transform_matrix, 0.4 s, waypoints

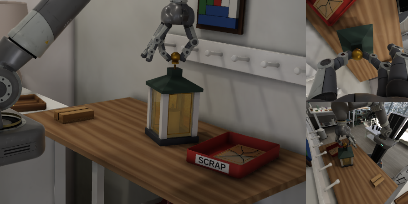R 700 0 295, 0 0 -100, -85 53 0, 27, tips 0 -26 175, 30 95 176, 0 24 177, -30 103 174. Camera -472 -1190 561, 65 72 -25, 75 -66 4
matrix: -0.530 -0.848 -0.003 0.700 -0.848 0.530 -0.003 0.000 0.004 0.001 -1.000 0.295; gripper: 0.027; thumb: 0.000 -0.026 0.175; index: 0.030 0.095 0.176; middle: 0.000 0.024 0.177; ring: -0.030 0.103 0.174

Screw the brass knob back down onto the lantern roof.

matrix: -0.530 -0.848 -0.002 0.701 -0.848 0.530 -0.001 0.000 0.002 0.001 -1.000 0.285; gripper: 0.011; thumb: 0.000 -0.010 0.170; index: 0.030 0.096 0.176; middle: 0.000 0.000 0.168; ring: -0.030 0.108 0.170
